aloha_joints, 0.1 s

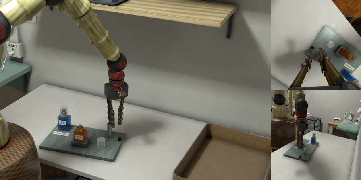R joints 17 19 34 92 0 35 -76, 556 -160 122, -1 0 -100, -86 51 1, 23. Torso joints 256. Camera -577 -1074 990, 73 52 -44, 59 -80 3
[0.298, 0.337, 0.596, 1.603, 0.005, 0.610, -1.334, 0.17, 0.256]

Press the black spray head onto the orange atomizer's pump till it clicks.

[0.308, 0.385, 0.605, 1.568, 0.004, 0.581, -1.837, 0.17, 0.256]
